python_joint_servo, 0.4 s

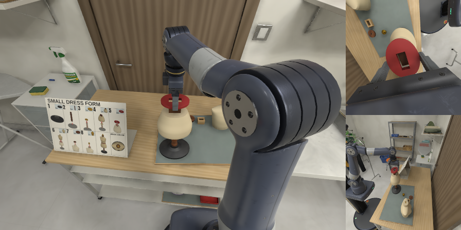R joints -24 24 67 0 88 -71, 479 191 1166, 0 1 -100, -100 -8 -1, 82. Torso joints 529. Base. Head 5 46. Camera 21 161 1555, 69 6 -72, 9 -100 0
arm.servo_j([-0.423, 0.424, 1.170, 0.007, 1.539, -1.231])
arm.gripper.move(0.082)
torso.move(0.529)
base.move(0.000, 0.000, 0.000)
head.move(0.086, 0.803)

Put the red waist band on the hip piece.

arm.servo_j([-0.424, 0.426, 1.200, 0.008, 1.507, -1.231])
arm.gripper.move(0.073)
head.move(0.084, 0.803)
